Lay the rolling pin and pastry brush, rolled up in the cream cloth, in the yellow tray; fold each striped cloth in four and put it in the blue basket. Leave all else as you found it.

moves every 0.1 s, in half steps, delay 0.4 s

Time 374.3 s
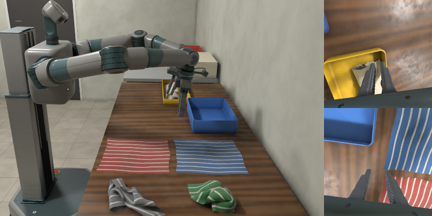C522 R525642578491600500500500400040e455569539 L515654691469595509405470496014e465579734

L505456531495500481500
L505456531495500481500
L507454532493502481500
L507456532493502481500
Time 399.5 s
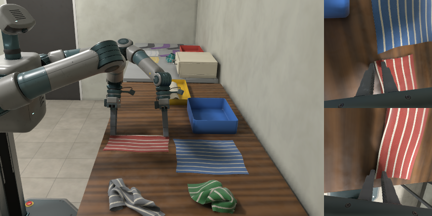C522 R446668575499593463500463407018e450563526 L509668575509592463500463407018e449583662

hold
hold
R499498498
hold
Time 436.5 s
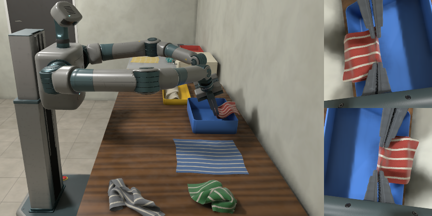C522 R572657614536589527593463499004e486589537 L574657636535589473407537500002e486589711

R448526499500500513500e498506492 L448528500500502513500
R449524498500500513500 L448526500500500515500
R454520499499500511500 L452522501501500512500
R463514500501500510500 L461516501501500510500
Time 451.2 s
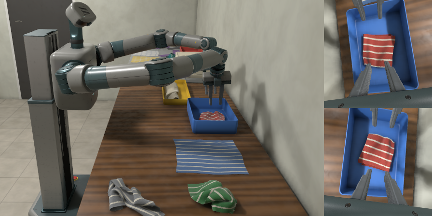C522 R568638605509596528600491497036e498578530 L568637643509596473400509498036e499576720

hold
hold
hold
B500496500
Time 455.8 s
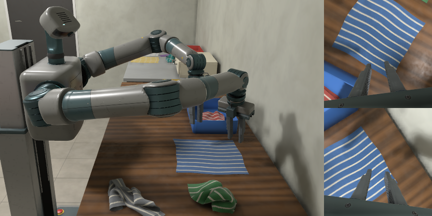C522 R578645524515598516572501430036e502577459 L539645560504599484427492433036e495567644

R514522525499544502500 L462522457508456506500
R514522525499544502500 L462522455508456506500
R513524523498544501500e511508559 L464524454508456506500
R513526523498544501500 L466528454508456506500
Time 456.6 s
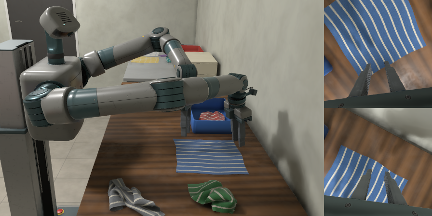C522 R583654531517598506529501404036e506579474 L528654546502600494469495405036e499563626

R502528514498518501500 L491530478504480501500
R500514506
R499502502499504498500
L498498501
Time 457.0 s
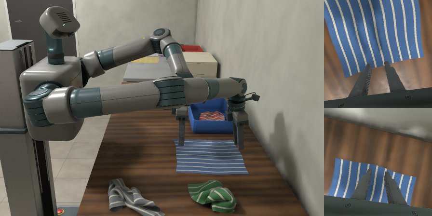C522 R586661535517599501505500400036e507583483 L524661539500600499493499400036e500564614

hold
hold
hold
R498510501 L499514502
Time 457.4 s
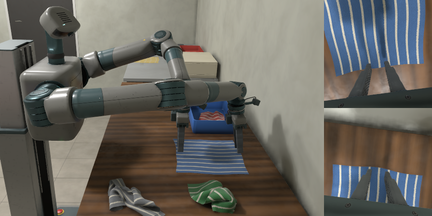C522 R586664536517599500499500400036e507584485 L523664536500600500499500400036e501565612

R498522501 L499526502
R500532500 L497536503
R501530502 L497532503
L497522503
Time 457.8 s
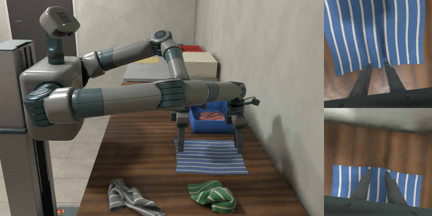C522 R586664536518598500499500400036e507584485 L523664536500600500499500400036e501565612

R498508501
hold
hold
hold
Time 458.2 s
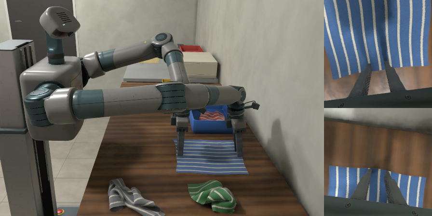C522 R586669536517598500499500400036e508587485 L523670537500600500499500400036e502568612

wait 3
R496500501 L498500501
R496504501 L498504501
R496506501 L498506501
R498508501 L498506499
R498508501 L498508501
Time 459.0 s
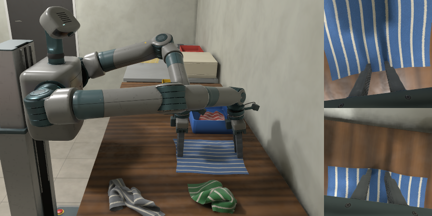C522 R586670536517598500499500400036e508588485 L523670537500600500499500400036e502568612

hold
L498506501
hold
hold
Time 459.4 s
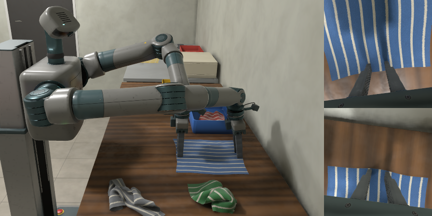C522 R586670536518598500499500400035e508588485 L523670537500600500499500400036e502569612

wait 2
R498506499500500500497 L498506501500500500497
hold
R498506499500500500497 L498504501500500500497
hold
R498506501500500500497 L498506501500500500497
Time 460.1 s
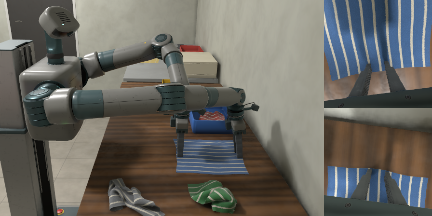C522 R586670536518598500499500400034e508588485 L523670537500600500499500400035e502569612

hold
R498506501500500500497 L498504501500500500497
hold
R498506499498500501497 L498506501500500500497
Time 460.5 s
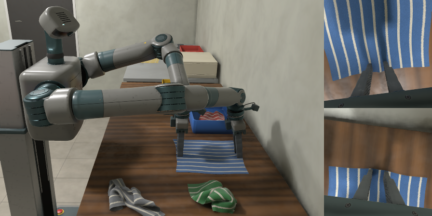C522 R586670536518598500499500400027e508588485 L523670537500600500499500400028e502569612

hold
R496506499500500500497 L498506501500500500497
hold
R498506499500498500497 L498504501500500500497
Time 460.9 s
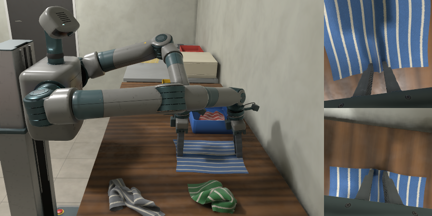C522 R586670536518598500499500400022e508588485 L523670537500600500499500400022e502569612

hold
R498508501498500501497 L498506501500500500497
hold
R498506499500500500497 L498506501500500500497
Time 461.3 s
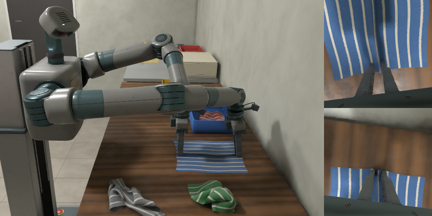C522 R586670536518598500499500400016e508588485 L523670537500600500499500400017e502569612

hold
R498508499500500500497 L498506501500500500497
hold
R498506499500500500497 L498504501500500500497
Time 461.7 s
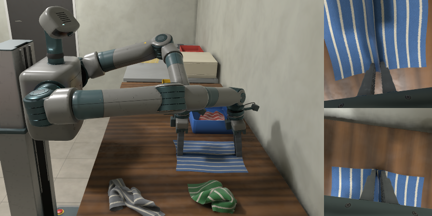C522 R586670537517598500499500400011e508588486 L523670537500600500499500400012e502569612

hold
L499506502
hold
hold
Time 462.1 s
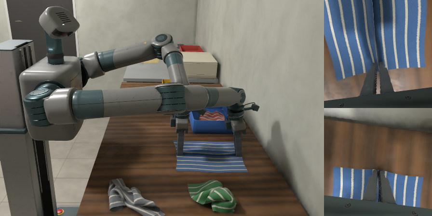C522 R586670536518598500499500400002e508588485 L523670537500600500500500400003e502569612

hold
hold
R496508501
hold
hold
R496506499 L501506502
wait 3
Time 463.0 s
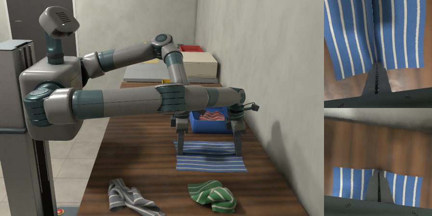C522 R586670536518598500499500400002e508588485 L523670537500600500500500400003e502569612

hold
hold
hold
hold
R496508501
hold
hold
hold
R496506499498500501497 L501504502500500500497
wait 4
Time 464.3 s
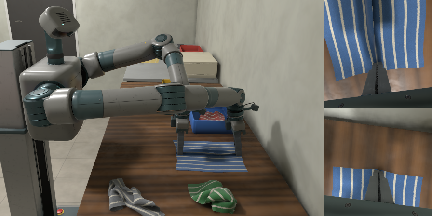C522 R586670536518598500499500400002e508588485 L523670537500600500499500400002e502569612

R496496501501500502500 L498494501
R496482501 L498480501
R496464501 L498460501502502499500
R496444501 L498444501
R496434499 L496434501
R496434501 L497434503
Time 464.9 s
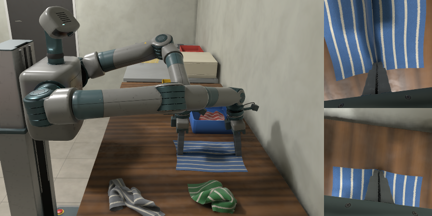C522 R586670536517598500499500400002e508588485 L523670537500600500500500400002e502569612

R499434502 L497434505
R498436507499498498500 L498434509
R497434511501498496500 L499434511
R496434514500500494500 L498432513
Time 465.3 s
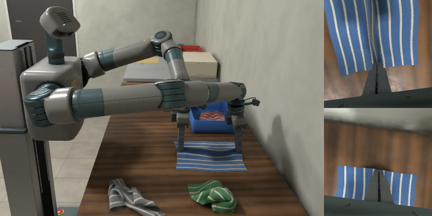C522 R586662537517599500499500400002e507583485 L523662537500600500499500400002e500563613

R496434516 L498434515
R499436517501500496500 L497436518
R497442526499500496500 L499442525
R497448534499500496500 L497450534
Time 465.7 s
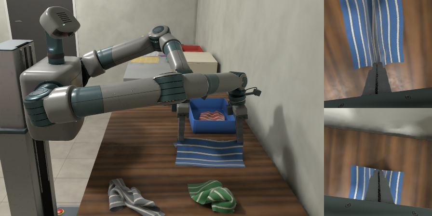C522 R586651538518598500500500400002e506577485 L523651538500600500499500400002e498558616

R496458543501500498500 L498460544502500499500
R496472545504500499500 L498474544504500499500
R497494518508500498500 L497494520508500500500
R498512486512500499500 L498512486513500500500
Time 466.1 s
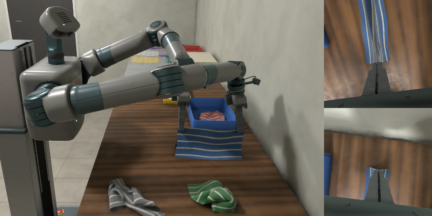C522 R586641541521598500499500400002e505572488 L523641541500600500499500400002e495553620

R498528457515500500500 L498526459516500499500e514506419
R499534446516500499500 L499534446516500499500e515512408
R497538449516500499500 L497538449516500499500
R497538453515500500500 L497540453512500499500
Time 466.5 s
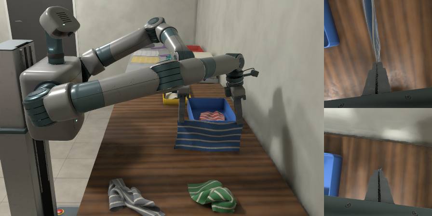C522 R586637547522598502499502400002e505571490 L523637547500600503499503400002e494551622

R498540457513500500500 L498542457512500499500
R498540457513500500500 L498542457512500499500
R498544457513500500500 L498542457512500499500
R497542455515500500500 L498542457512500499500
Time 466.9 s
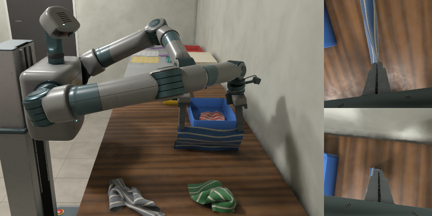C522 R586643538522597511499511401002e505575476 L523643539500599512499512401002e496553607

R498542457515500500500 L498542457512500499500
R496542457513500500500 L498544457513500500500
R498542459513500500500 L498542457513500500500
R496544459513500500500 L498544459512500499500
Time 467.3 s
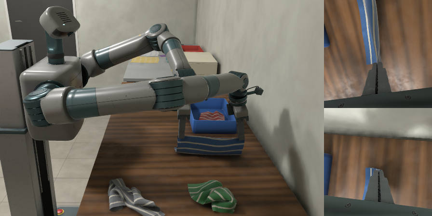C522 R586650531522596518499518402002e504580465 L523650532500598519499519402002e497558594

R498544459513500500500 L498544459512500499500
R498542457512500499500 L498544459512502499500
R498542459510500499500 L496544459510502499500e496562430
R496542459508500500500 L496542459508500500500e498570442
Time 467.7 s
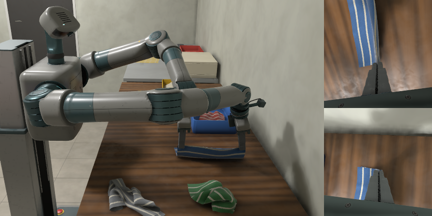C522 R586658524522594525499526403002e502586456 L523658524500597526499526403002e497564581

R498538465506500500500e493528477 L496538466506500498500e499564452
R498530473e496520487 L498530473504500499500
R497518482e498516492 L499518484
Re499514498
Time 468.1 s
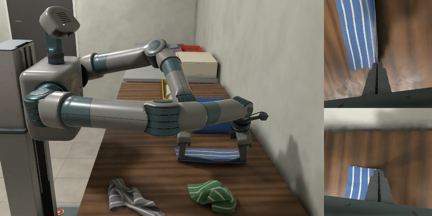C522 R586665517522592531499532405002e500592448 L523665517501594533499533406002e496573570

hold
hold
R497504490494500502516 L499498496496500501516
R498500486490500503500 L500494492494498500500
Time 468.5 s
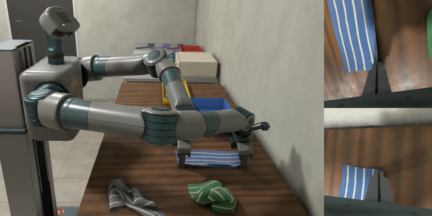C522 R586669513523591534500535406002e499594445 L523670513501594535499535406002e495579565

R498500473486502502500 L498492480487498500500
R499498469484502501500 L499492475485498500500
R499492467482500501500 L499486475484500501500
R496488472481500499500 L499484475484500501500
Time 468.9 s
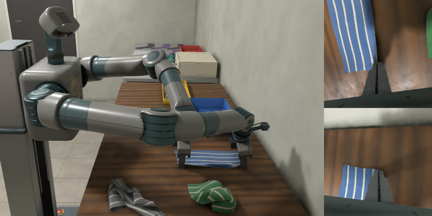C522 R586669514523591534500535406017e499594445 L523669513501594535499535406018e496579566

R498482478483500499500 L498480480485500500500
R496478480485500500500 L499480482487500500500
R497480484490500501500 L498480486489500499500
R499482488492500500500 L499484488
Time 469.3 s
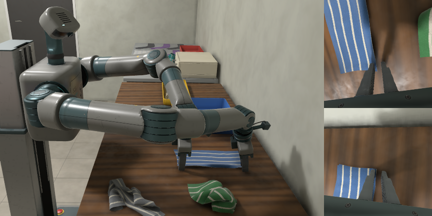C522 R586669508522594526499527404018e499591446 L523668508500596527499527404018e496578568

L498490492494500500500
L497494497
hold
L499498502500500500500
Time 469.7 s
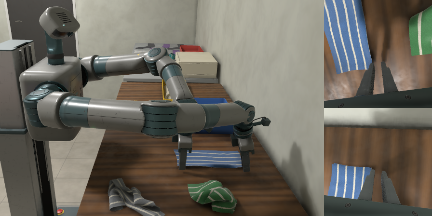C522 R586666505522596519499520402018e499588447 L523665505500598521499520402018e497576570

L499498502
hold
R496490499501504502526 L498492507498496499526
R494476495501510504500 L497478518495490497500
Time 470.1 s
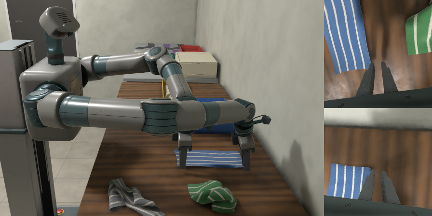C522 R586665504522596518499518402018e499587447 L523665504500598519499519402018e497576570

R493460492502518508500 L499462534489480497500
R492446486503526510500 L502448549484472496500
R490444486504532513500 L504448557482464497500
R485452490504536513500 L505454561485460498500
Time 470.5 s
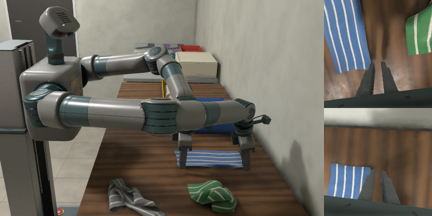C522 R586665504521596518498518402041e499586447 L523664505500598518500518402035e497575571

R483466492504538513500 L505468561487458500500
R480478497503540512500 L509480560489458499500
R479486498503542512500 L509486560490458501500
R480490502503542512500 L509490560490458501500
